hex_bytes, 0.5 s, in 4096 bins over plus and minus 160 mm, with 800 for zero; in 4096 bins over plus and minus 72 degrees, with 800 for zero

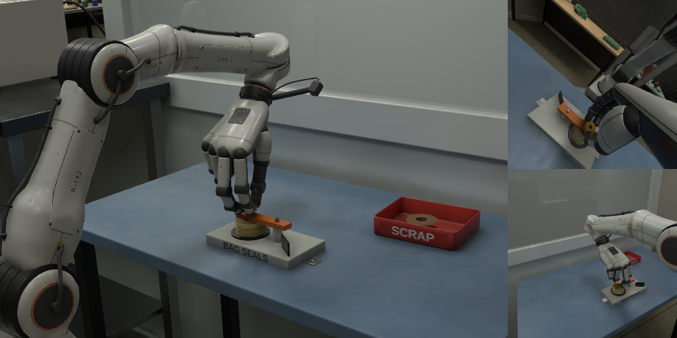R -34 483 1309, 1 100 -1, -53 0 -85, 20, tips 20 45 177, 34 85 177, 8 87 178, -14 61 80, -31 59 72. Base. Camera 569, -2 30 95, 100 5 0

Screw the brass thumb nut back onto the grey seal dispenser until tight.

7FC80280180580044DC1F7FD79480680285E8068008548048037FB8387F9801832800800800
